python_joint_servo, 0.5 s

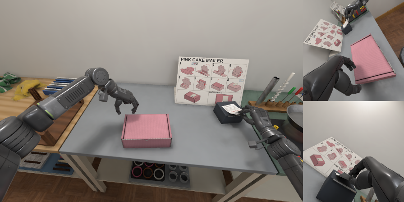R joints 2 45 6 83 -24 13 68, 554 -492 877, 82 4 -57, 57 3 82, 0, tips 15 39 124, 25 48 125, 6 52 124, -10 41 57, -22 40 52. L joints 74 26 -66 68 89 -72 -42, 571 93 900, -1 9 -100, -23 97 9, 52, tips 15 -13 125, 24 -80 126, 7 -80 125, -10 -41 66, -21 -39 60. Torso joints 284. Base. Head -3 39. Camera 102 -6 1381, 75 -4 -67, -5 -100 0
right.servo_j([0.026, 0.779, 0.099, 1.444, -0.414, 0.221, 1.190])
right.gripper.move(0.000)
right.move_thumb(0.015, 0.039, 0.124)
right.move_index(0.025, 0.048, 0.125)
right.move_middle(0.006, 0.052, 0.124)
right.move_ring(-0.010, 0.041, 0.057)
right.move_little(-0.022, 0.040, 0.052)
left.servo_j([1.292, 0.455, -1.159, 1.192, 1.556, -1.261, -0.727])
left.gripper.move(0.052)
left.move_thumb(0.015, -0.013, 0.125)
left.move_index(0.024, -0.080, 0.126)
left.move_middle(0.007, -0.080, 0.125)
left.move_ring(-0.010, -0.041, 0.066)
left.move_little(-0.021, -0.039, 0.060)
torso.move(0.284)
base.move(0.000, 0.000, 0.000)
head.move(-0.051, 0.679)

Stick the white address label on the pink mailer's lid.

right.servo_j([-0.079, 0.953, 0.105, 1.715, -0.335, -0.011, 1.290])
right.move_thumb(0.017, 0.053, 0.119)
right.move_index(0.021, 0.040, 0.122)
right.move_middle(0.006, 0.047, 0.122)
right.move_ring(-0.011, 0.043, 0.056)
right.move_little(-0.022, 0.042, 0.050)
left.servo_j([1.292, 0.454, -1.159, 1.190, 1.556, -1.261, -0.729])
left.move_thumb(0.015, -0.014, 0.125)
left.move_middle(0.007, -0.079, 0.126)
